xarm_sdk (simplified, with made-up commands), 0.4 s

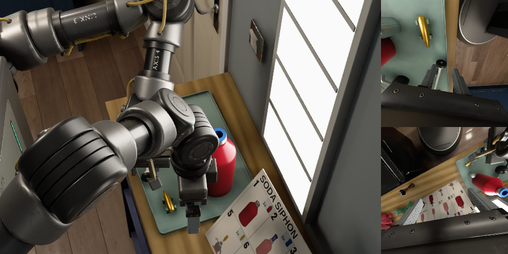R 454 -48 1066, 0 0 -100, 0 100 0, 110. L 362 176 831, -8 20 -98, -100 3 8, 39. Camera 406 -647 2100, 5 60 -80, 100 -8 0
right.set_servo_cartesian([454.4, -48.1, 1065.6, 180.0, 0.0, -180.0])
right.set_gripper_position(850)
left.set_servo_cartesian([362.0, 175.8, 831.5, 175.1, 11.2, -92.7])
left.set_gripper_position(302)

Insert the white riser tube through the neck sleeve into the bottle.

left.set_servo_cartesian([361.6, 176.1, 817.1, 175.1, 11.2, -92.7])
